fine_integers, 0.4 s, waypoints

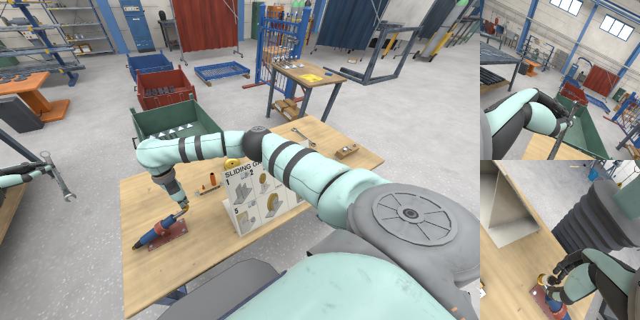R 429 4 211, 37 5 -93, -92 -12 -37, 22, tips 13 22 104, 20 57 105, 5 56 105. L 522 256 411, 47 -83 -31, -87 -50 1, 0, tips 19 -33 104, 21 -44 105, 5 -38 103. Base. Head -29 46. Camera 65 -36 712, 61 -33 -72, -48 -88 0
42898,429,21066,-21321,18686,-3625,2160,1278,2249,10411,2001,5698,10504,524,5639,10484,52153,25619,41138,18660,-10745,13423,0,1917,-3294,10407,2132,-4410,10510,499,-3777,10333,0,0,0,-4985,7995

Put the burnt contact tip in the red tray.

42874,368,21064,-13351,26913,-3465,2146,1330,2260,10409,1999,5698,10524,522,5653,10484,52160,25626,41135,18660,-10744,13421,0,1169,-6242,8794,1529,-2665,9624,397,-2864,9627,-1,-5,0,-4995,7970
